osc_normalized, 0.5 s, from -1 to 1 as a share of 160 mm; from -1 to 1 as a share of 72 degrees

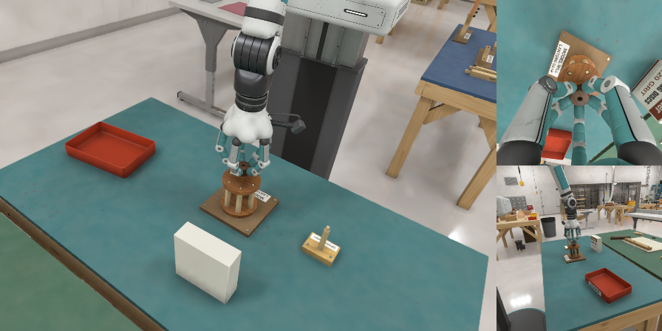R 518 58 134, 0 0 -100, 84 -54 0, 24, tips 0 -20 146, 20 -7 145, 12 17 145, -12 16 145, -18 -5 145. Camera 1054 317 617, -70 -33 -63, -49 87 10

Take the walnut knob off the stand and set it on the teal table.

[0.000, 0.000, 0.000, -0.001, 0.000, 0.788, 0.88, 0.000, 0.000, 0.000, 0.000, 0.000, 0.000, 0.003, 0.003, 0.006, -0.006, 0.007, 0.006, 0.000, 0.000, 0.000]
